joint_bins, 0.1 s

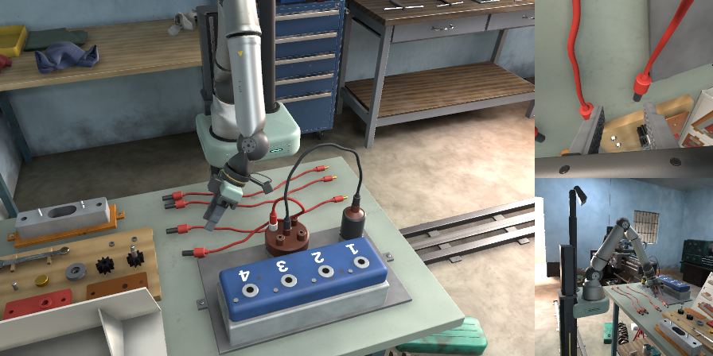R joints 3 24 -3 126 -65 36 -30, 473 -166 74, 14 -56 -81, 97 -9 23, 43. Torso joints 527. Base. Camera 1272 -255 819, -76 23 -61, 29 96 -1

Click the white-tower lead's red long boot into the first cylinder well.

125 132 128 125 123 136 117 100 128 128 128 128
